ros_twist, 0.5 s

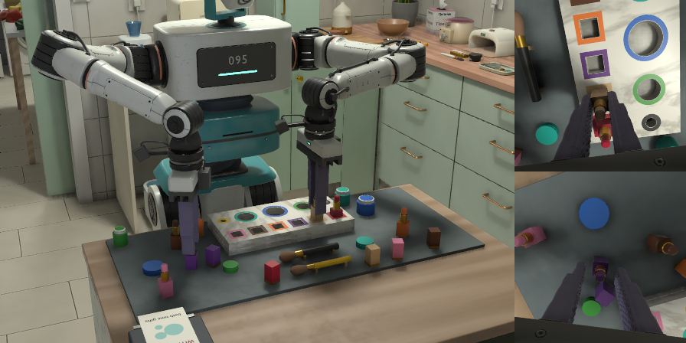R 490 -236 67, 0 0 -100, -89 46 0, 41. L 445 72 70, 1 0 -100, -100 1 -1, 21. Base. Camera 1631 -549 698, -86 35 -38, 38 93 -1

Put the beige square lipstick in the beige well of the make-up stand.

right_twist: {linear: {x: 0.000, y: 0.000, z: -0.047}, angular: {x: 0.00, y: 0.00, z: 0.00}}
right_gripper: {position: 0.041}
left_twist: {linear: {x: 0.000, y: 0.000, z: -0.030}, angular: {x: 0.00, y: 0.00, z: 0.00}}
left_gripper: {position: 0.011}
cmd_vel: {linear: {x: 0.000, y: 0.000}, angular: {z: 0.000}}
